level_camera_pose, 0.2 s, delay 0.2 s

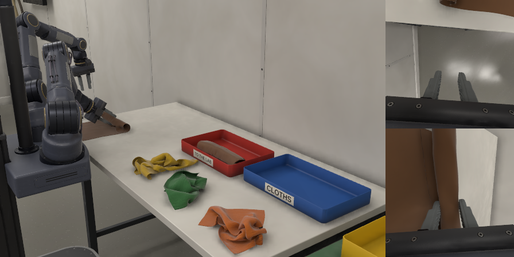R -404 670 2087, 65 62 44, 51 -79 35, 33. L -562 562 2297, 8 100 6, -83 10 -55, 30. Base. Camera 1504, -1 33 94, 100 2 0
R399668772565562544551421535033 L360641824508600506417510445030 B500500500

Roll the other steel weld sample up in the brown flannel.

R398668771571551548543414528027 L359640824
